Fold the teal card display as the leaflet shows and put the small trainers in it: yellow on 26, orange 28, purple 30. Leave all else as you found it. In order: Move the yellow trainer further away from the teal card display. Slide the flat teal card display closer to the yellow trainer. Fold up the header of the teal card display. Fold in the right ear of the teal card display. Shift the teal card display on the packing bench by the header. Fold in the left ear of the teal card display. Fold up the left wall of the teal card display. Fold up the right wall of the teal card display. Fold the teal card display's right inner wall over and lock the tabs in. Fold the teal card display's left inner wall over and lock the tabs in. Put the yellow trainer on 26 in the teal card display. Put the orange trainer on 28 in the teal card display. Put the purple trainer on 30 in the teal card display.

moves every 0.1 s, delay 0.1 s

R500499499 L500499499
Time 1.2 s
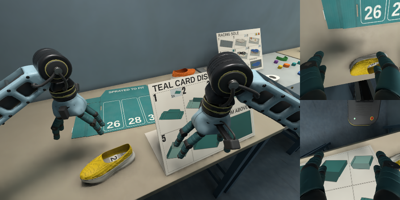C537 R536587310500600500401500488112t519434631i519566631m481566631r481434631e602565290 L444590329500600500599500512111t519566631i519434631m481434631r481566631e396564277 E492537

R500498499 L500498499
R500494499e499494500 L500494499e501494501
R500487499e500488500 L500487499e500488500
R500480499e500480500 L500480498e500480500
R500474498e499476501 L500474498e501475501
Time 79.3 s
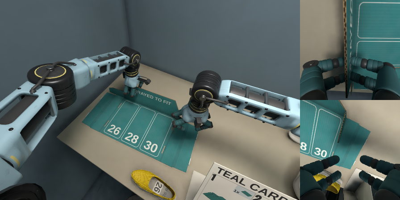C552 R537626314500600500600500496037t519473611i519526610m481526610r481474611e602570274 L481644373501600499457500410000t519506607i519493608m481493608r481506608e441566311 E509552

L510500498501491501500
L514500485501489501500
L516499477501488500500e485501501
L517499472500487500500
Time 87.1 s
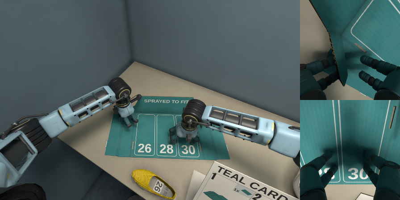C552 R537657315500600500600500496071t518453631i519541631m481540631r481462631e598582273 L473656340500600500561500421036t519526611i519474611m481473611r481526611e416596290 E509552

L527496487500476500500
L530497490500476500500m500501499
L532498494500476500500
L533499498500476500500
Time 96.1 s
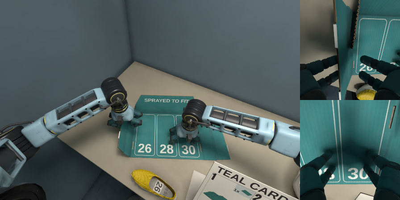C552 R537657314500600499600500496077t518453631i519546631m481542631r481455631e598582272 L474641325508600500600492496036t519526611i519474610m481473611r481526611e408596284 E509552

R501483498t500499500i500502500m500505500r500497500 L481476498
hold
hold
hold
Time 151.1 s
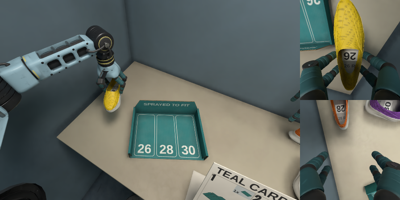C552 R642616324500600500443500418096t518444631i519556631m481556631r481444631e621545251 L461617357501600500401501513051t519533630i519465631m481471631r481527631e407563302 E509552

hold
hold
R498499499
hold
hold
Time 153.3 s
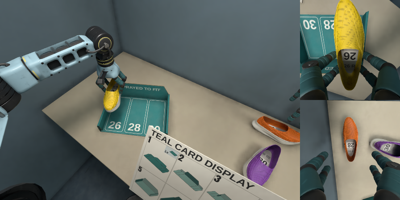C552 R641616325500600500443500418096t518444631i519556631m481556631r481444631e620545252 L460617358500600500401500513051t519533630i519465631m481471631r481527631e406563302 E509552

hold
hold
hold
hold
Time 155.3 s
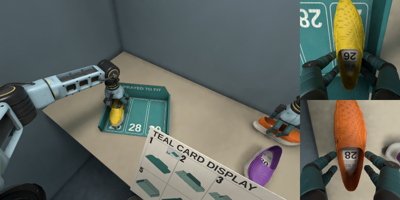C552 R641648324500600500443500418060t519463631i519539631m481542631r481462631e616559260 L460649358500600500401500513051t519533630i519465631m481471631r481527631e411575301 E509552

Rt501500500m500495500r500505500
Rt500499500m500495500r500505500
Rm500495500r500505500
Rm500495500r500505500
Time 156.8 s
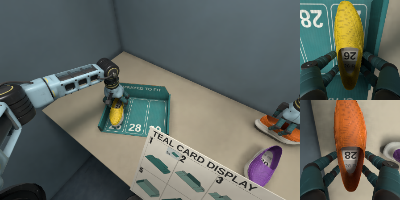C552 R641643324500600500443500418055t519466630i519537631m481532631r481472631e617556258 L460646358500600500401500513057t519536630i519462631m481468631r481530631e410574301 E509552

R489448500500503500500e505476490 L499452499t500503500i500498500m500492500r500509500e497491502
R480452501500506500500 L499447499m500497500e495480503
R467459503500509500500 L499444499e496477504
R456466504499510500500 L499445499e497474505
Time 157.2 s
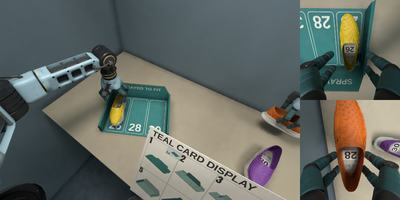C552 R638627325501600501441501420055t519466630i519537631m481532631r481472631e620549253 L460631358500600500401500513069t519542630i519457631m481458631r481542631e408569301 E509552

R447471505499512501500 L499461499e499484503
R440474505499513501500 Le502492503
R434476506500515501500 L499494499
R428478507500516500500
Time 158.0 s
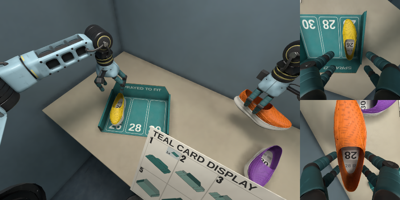C552 R597609330501600500417501444055t519466630i519537631m481532631r481472631e617539257 L460616358500600500401500513068t519542630i519458631m481458631r481542631e407562302 E509552

R414490508500520501500
R415492508500520501500
R417495508500519501500
R420498507500518501500
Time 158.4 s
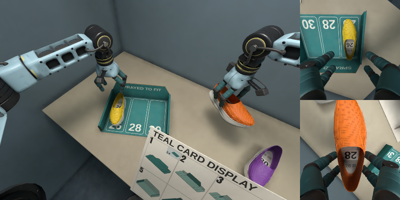C552 R568606334501600500406501466055t519466630i519537631m481532631r481472631e607534269 L460616357500600500401500513068t519542630i519458631m481458631r481542631e407562302 E509552

R425501506500516501500
R430504506500515501500
R435508506500513501500
R441513505500512501500
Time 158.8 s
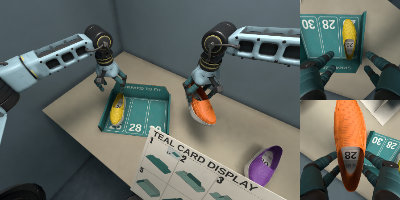C552 R543606337501600500401501485055t519466630i519537631m481532631r481472631e592532281 L460616357500600500401500513068t519542630i519458631m481458631r481542631e407562302 E509552

R450522504501510501500
R461528502501509501500
R476523501501506501500
R489512499
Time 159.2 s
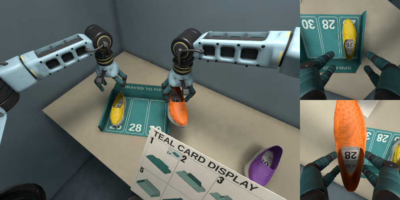C552 R525612339501600499400501498055t519466630i519537631m481532631r481472631e578536288 L460616357500600500401500513068t519542630i519458631m481458631r481542631e407562302 E509552

hold
R500500498
hold
hold
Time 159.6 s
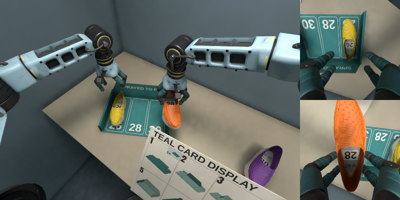C552 R522615339501600500400501501055t519466630i519537631m481532631r481472631e576538289 L460616357500600500401500513068t519542630i519458631m481458631r481542631e407562302 E509552

hold
R501500499 L501499499
R502500498 L502499498
hold
hold
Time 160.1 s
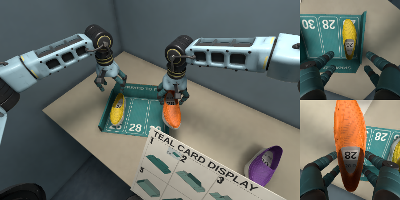C552 R522616339501600500400501501055t519466630i519537631m481532631r481472631e576538289 L461616357500600500401500513068t519542630i519458631m481458631r481542631e407562302 E509552

hold
hold
B501503498
B505513494
B510527488
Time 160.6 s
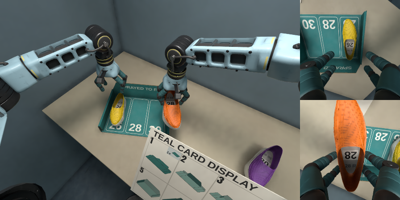C552 R522616339500600500400500501055t519466630i519537631m481532631r481472631e576538290 L460616357500600500401500513068t519542630i519458631m481458631r481542631e407562302 E509552

B514539482
B517548478
L495501501 B519552476
R499499499 B519551476
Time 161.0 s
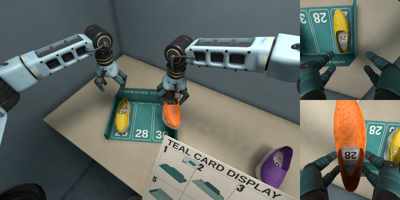C552 R522616340500600500400500501055t519466630i519537631m481532631r481472631e577538289 L460616358500600500401500513068t519542630i519458631m481458631r481542631e409562300 E509552

B517545478
B514536483
B509523489
B504510495
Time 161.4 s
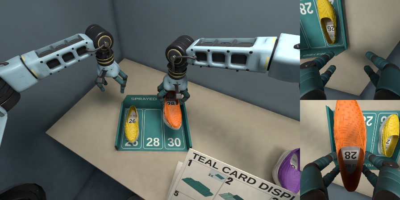C553 R523616339501600500400501501055t519466630i519537631m481532631r481472631e579538288 L461616357500600500401500513068t519542630i519458631m481458631r481542631e410562300 E509552

hold
hold
hold
hold
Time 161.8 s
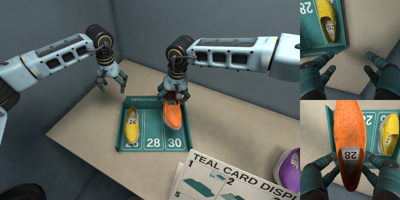C552 R522616339500600500400500501055t519466630i519537631m481532631r481472631e576538290 L461616357500600500401500513068t519542630i519458631m481458631r481542631e407562302 E509552

hold
hold
hold
hold
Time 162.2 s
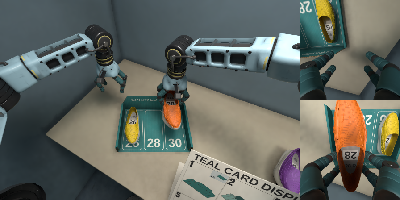C553 R522616339501600500400501501055t519466630i519537631m481532631r481472631e576538289 L461616357500600500401500513068t519542630i519458631m481458631r481542631e408562302 E509552

R485494493
R467491490
R453494486500500501500
R453502486
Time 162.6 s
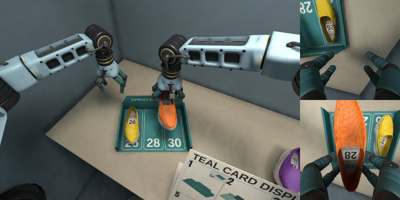C552 R515614338501600500400501501055t519466630i519537631m481532631r481472631e573538290 L460616357500600500401500513068t519542630i519458631m481458631r481542631e407562302 E509552

R467505489
hold
hold
hold
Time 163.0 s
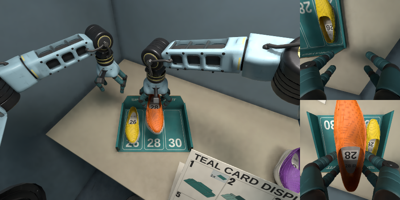C552 R505615335500600500400500501055t519466630i519537631m481532631r481472631e565539291 L461616357500600500401500513068t519542630i519458631m481458631r481542631e408562302 E509552

hold
R501515500
R500531501500499500500
R501545501
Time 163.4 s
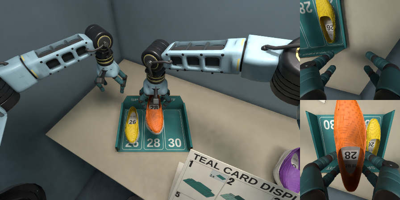C552 R505618335500600500400500501055t519466630i519537631m481532631r481472631e565539292 L461616357500600500401500513068t519542630i519458631m481458631r481542631e407562302 E509552

R502549501t500520495i500465489r500531488
R502549500
R502547499
R501539498
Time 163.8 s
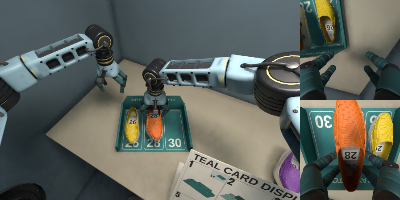C552 R505635336500600499400500500055t519466630i519537631m481532631r481472631e562548293 L461616357500600500401500513068t519542630i519458631m481458631r481542631e407562302 E509552

R501530498
R501521498
R501514499
R501508498
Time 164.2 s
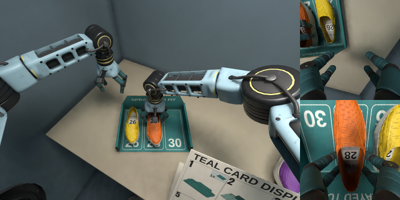C552 R505646336500600499400500501055t519466630i519537631m481532631r481472631e559556293 L461616357500600500401500513068t519542630i519458631m481458631r481542631e407562302 E509552

R501504499
hold
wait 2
R501498498t500510499i500482497m500482496r500517496
R501496498t500501500i500501500m500501500r500501500
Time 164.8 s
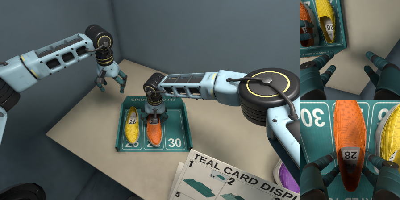C552 R505647336500600500400500500055t519466630i519537631m481532631r481472631e559557293 L461616357500600500401500513068t519542630i519458631m481458631r481542631e407562302 E509552

R501490499t500498500i500502500m500502500r500498500
R501482499t500496500i500504500m500504500r500496500
R501470499t500490500i500509500m500511500r500485500
R501460498t500477500i500521500m500524499r500472499
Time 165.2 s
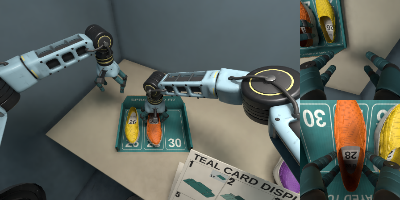C552 R505645336500600500400500500060t519464631i519540631m481534631r481469631e559555293 L461616357500600500401500513068t519542630i519458631m481458631r481542631e407562302 E509552

R501452498i500519500m500523500r500474500
R502447498500499500500i500511500m500516500r500483500
R510448496500494500500t500496500
R519452492500488500500
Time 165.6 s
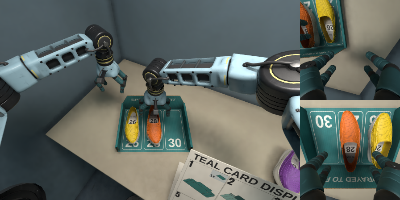C552 R505629336500600500400500500100t519442631i519558631m481557631r481444631e563546293 L461616357500600500401500513068t519542630i519458631m481458631r481542631e407562302 E509552

R531459488499482500500
R541466485499479500500
R549472481499477499500
R555475479499475499500
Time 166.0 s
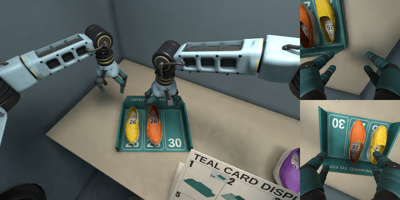C552 R514614333499600501402499482101t519441631i519558631m481559631r481441631e575537289 L461616357500600500401500513068t519542630i519458631m481458631r481542631e407562302 E509552

R560479477499473499500
R565481476499470499500e555490467
R570484474499467499500
R574485472499464499500
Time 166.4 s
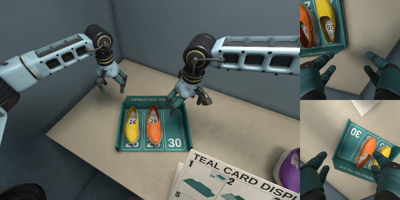C552 R533607325499600501412500453101t519441631i519558631m481559631r481441631e593532280 L461616357500600500401500513068t519542630i519458631m481458631r481542631e407562302 E509552

R577487471499462499500
R580489470499460499500
R581492469499459499500
R582494469499458499500
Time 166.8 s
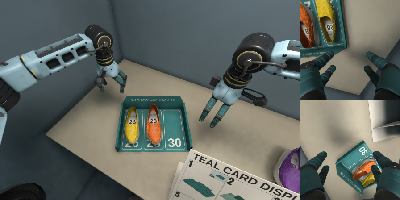C552 R559602316499600501441500419101t519441631i519558631m481559631r481441631e613534262 L461616357500600500401500513068t519542630i519458631m481458631r481542631e407562302 E509552

R582496468499458498500
R582498469499458498500
R580500469499460498500
R577503470499462498500
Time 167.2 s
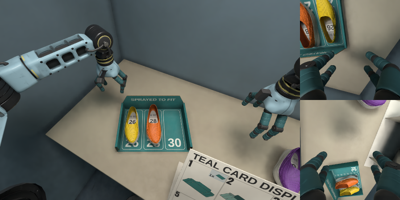C552 R587600306499600501487501401101t519441631i519558631m481559631r481441631e625543238 L460616358500600500401500513068t519542630i519458631m481458631r481542631e407562302 E509552

R574505472499464498500
R570507473499466498500
R566510475499469499500
R562513476499472499500e496515475
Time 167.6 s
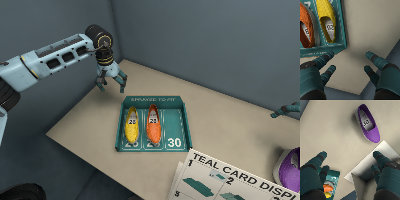C552 R612601296499600501531501405101t519441631i519558631m481559631r481441631e626551220 L460616358500600500401500513068t519542630i519458631m481458631r481542631e407562303 E509552

R557517477499475499500e496515481
R552521479500477498500e497512485
R543528483500479498500
R533534486500481498500
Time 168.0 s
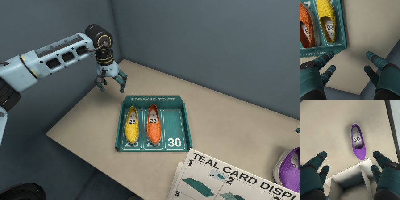C552 R633606289498600500559501419101t519441631i519558631m481559631r481441631e625556212 L460616358500600500401500513068t519542630i519458631m481458631r481542631e407562303 E509552

R520526491500487499500
R509514494
R502504497500498499500
hold
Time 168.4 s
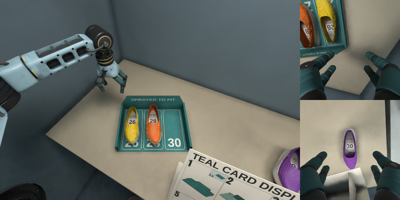C552 R641616285499600500572501431101t519441631i519558631m481559631r481441631e624557210 L460616358500600500401500513068t519542630i519458631m481458631r481542631e407562303 E509552

hold
hold
hold
R498499500
hold
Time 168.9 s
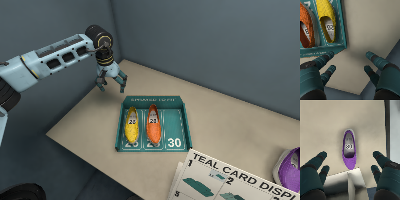C552 R642616285500600500572500431101t519441631i519558631m481559631r481441631e625557210 L460616358500600500401500513068t519542630i519458631m481458631r481542631e407562303 E509552

hold
R498499499
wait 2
E498499
E482498
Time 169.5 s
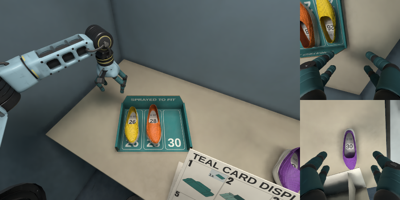C552 R641616285500600500572500431101t519441631i519558631m481559631r481441631e625557210 L460616358500600500401500513068t519542630i519458631m481458631r481542631e407562302 E509552

E453495
E418491
E390488
E378487
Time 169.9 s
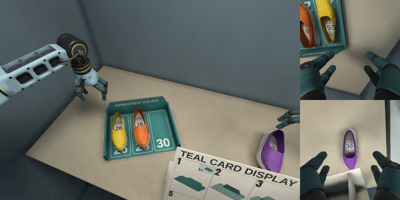C551 R627616313500600500585500447101t519441631i519558631m481559631r481441631e626558236 L435617347500600500400500492068t519542630i519458631m481458631r481542631e394563281 E497551

E384488
E408491
E443494
hold
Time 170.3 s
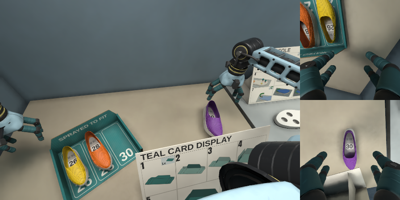C548 R576617361500600500600500491101t519441631i519558631m481559631r481441631e610559292 L389618305500600500414500449068t519542630i519458631m481458631r481542631e382564228 E470548

hold
hold
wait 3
R500502499t500505500i500496500m500496500r500504500
R500506499
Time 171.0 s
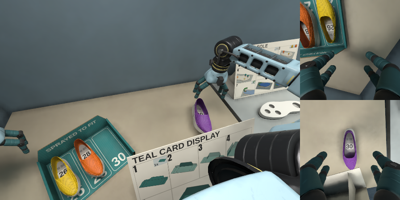C548 R568618365500600500600500497101t519441631i519558631m481559631r481441631e606559298 L385618298500600500417500444068t519542630i519458631m481458631r481542631e382564221 E467548

R500513499500499500500t500505500i500496500m500496500r500504500
R500519499t500505500i500496500m500496500r500504500
R500527499t500505500i500496500m500496500r500504500
R500532499t500505500i500496500
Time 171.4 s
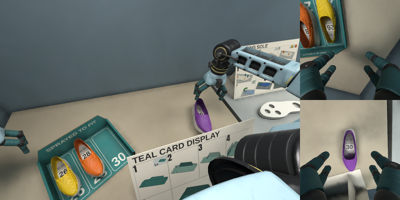C548 R568622366500600499600500498090t519447631i519554631m481554632r481446632e605559299 L385618298500600500417500444068t519542630i519458631m481458631r481542631e382564221 E467548

R500536499t500505500i500496500m500496500r500504500
R500537499t500505500i500496500m500496500r500504500
R500537499t500505500i500496500r500504500
R500536498t500505500i500496500m500496500r500504500
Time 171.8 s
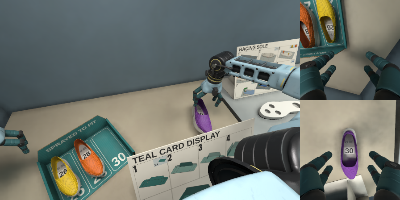C548 R568634366500600499600500498080t519454631i519549631m481550631r481450631e604558302 L385618298500600500417500444068t519542630i519458631m481458631r481542631e382564221 E467548

R500532498t500505500i500496500m500496500r500504500
R500527498t500505500i500496500m500496500r500504500
R500520498t500505500i500496500m500496500r500504500
R500513498t500505500i500496500m500496500r500504500
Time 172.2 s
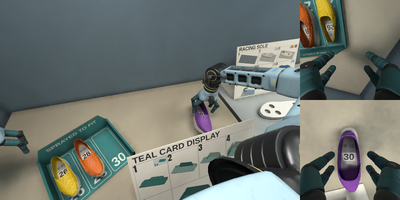C548 R568646366500600499600500498069t519460631i519545631m481546631r481454631e601557306 L385618298500600500417500444068t519542630i519458631m481458631r481542631e382564221 E467548

Rt500505500i500496500m500496500r500504500
Rt500501500i500495500m500496500r500504500
Rt500499500m500496500r500504500
Ri500495500m500496500r500499500
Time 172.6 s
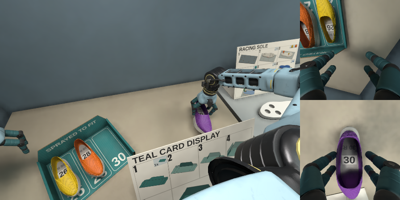C548 R568649366500600500600500498060t519464631i519541631m481542631r481458631e600557307 L385618298500600500417500444068t519542630i519458631m481458631r481542631e382564221 E467548

Ri500495500m500496500r500499500
Ri500495500m500496500
Ri500495500m500495500
Ri500495500m500500499
R499499499i500495500m500501500
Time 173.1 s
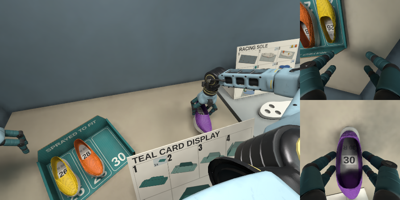C548 R568649366500600500600500498055t519463631i519534631m481538631r481457631e600557307 L385618298500600500417500444068t519542630i519458631m481458631r481542631e382564221 E467548

Ri500495500
Rt500504500i500494499m500493500r500506500
Rt500513498i500481495m500479497r500520498
R500496498t500522496i500470490m500468492r500533494
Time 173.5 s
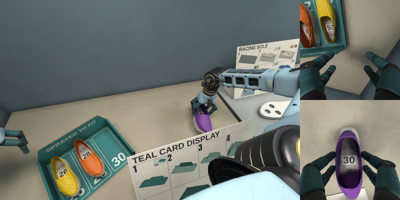C548 R568649366500600500600500498052t519463631i519531631m481537631r481458631e600556307 L385618298500600500417500444068t519542630i519458631m481458631r481542631e382564221 E467548

R500491498t500523495i500467488m500466490r500535492
R500482499t500522495
R500472499
R500460499m500466490
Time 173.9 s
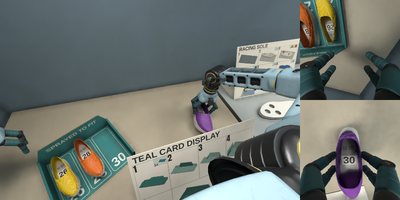C548 R568646366500600500600500498048t519466631i519530631m481536631r481460631e601557305 L385618298500600500417500444068t519542630i519458631m481458631r481542631e382564221 E467548

R498451498t500521495
R491448495500498500500
R481451492500496500500
R468459488499493500500
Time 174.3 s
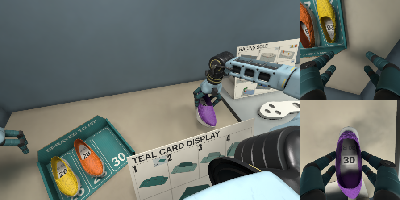C548 R566630365499600501600501499048t519466631i519530631m481536631r481460631e604557301 L385618298500600500417500444068t519542630i519458631m481458631r481542631e382564221 E467548

R458465485499492500500
R448470481499491500500
R442473479500490500500
R436476476500489500500
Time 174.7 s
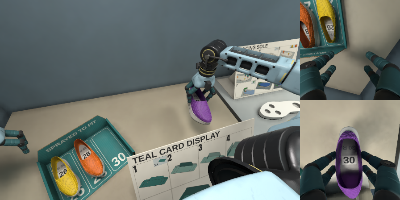C548 R552618360500600500600500509048t519466631i519530631m481536631r481460631e603556302 L385618298500600500417500444068t519542630i519458631m481458631r481542631e382564221 E467548

R431478475499487500500
R426481473499486500500
R422483472499486500500
R419485470499485501500
